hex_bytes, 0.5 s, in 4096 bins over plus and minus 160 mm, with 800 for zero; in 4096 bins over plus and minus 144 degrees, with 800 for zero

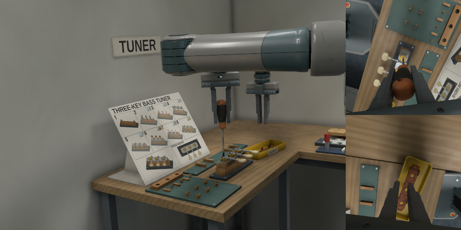R 366 348 1577, 0 100 -1, 81 0 -58, 18. L 155 271 1285, 0 100 0, -99 1 13, 33. Base. Camera 475, -1 19 98, 100 6 0

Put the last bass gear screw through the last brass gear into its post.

800800800800800800DC58038018068037FE4A0D23800800800
